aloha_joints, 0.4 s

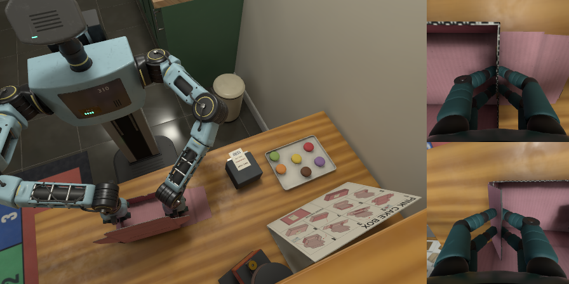R joints 99 20 -108 93 96 -83 -12, 456 -73 897, -2 -16 -99, 11 98 -16, 0, tips 19 -9 129, 19 5 130, -19 5 130, -19 -8 130. L joints 98 26 -125 89 100 -59 -38, 489 126 806, -1 0 -100, 11 99 0, 0, tips 18 5 130, 19 -8 130, -19 -6 130, -19 7 130. Torso joints 672. Base. Camera 731 173 1795, -43 18 -89, 37 93 2
[1.713, 0.446, -2.188, 1.547, 1.742, -1.027, -0.668, 0.00, 0.018, 0.005, 0.130, 0.019, -0.008, 0.130, -0.019, -0.006, 0.130, -0.019, 0.007, 0.130, 1.728, 0.356, -1.892, 1.630, 1.671, -1.455, -0.216, 0.00, 0.019, -0.009, 0.129, 0.019, 0.005, 0.130, -0.019, 0.005, 0.130, -0.019, -0.008, 0.130, 0.672, 0.000, 0.000, 0.000]

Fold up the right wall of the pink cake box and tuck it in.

[1.699, 0.442, -2.196, 1.540, 1.731, -1.011, -0.667, 0.00, 0.018, -0.003, 0.127, 0.019, 0.004, 0.125, -0.019, 0.005, 0.125, -0.019, -0.003, 0.125, 1.726, 0.586, -1.889, 1.793, 1.631, -1.372, -0.274, 0.00, 0.019, -0.010, 0.129, 0.019, 0.007, 0.130, -0.019, 0.007, 0.130, -0.019, -0.009, 0.130, 0.671, 0.000, 0.000, 0.000]
